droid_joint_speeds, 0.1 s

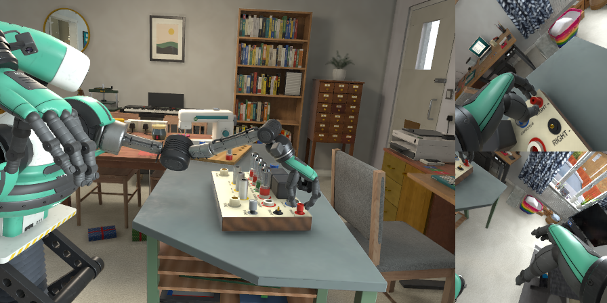R joints 136 92 -72 128 -79 103 -143, 343 -328 286, 1 0 -100, 100 0 1, 96, tips 15 -12 123, 21 106 124, 4 106 125, -13 107 122, -28 104 102. L joints 81 17 -40 58 32 -80 25, 733 170 76, -1 -1 -100, -100 -5 1, 20, tips 15 -28 124, 24 -64 125, 6 -63 125, -10 -40 62, -21 -39 56. Torso joints 200. Base. Camera 643 -729 433, -13 96 -24, 99 15 5

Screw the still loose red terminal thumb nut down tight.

[0.00, 0.00, 0.00, 0.00, 0.00, 0.00, 0.00, 0.00, 0.000, 0.000, 0.000, 0.000, 0.000, 0.000, 0.000, 0.000, 0.000, 0.000, 0.000, 0.000, 0.000, 0.000, 0.000, 0.38, -0.65, -0.20, -0.89, -1.00, -0.72, 1.98, 0.87, 0.000, -0.019, -0.001, 0.000, 0.020, 0.000, 0.000, 0.021, 0.005, 0.000, 0.000, 0.010, 0.000, 0.000, 0.000, 0.000, 0.000, 0.000, 0.00]
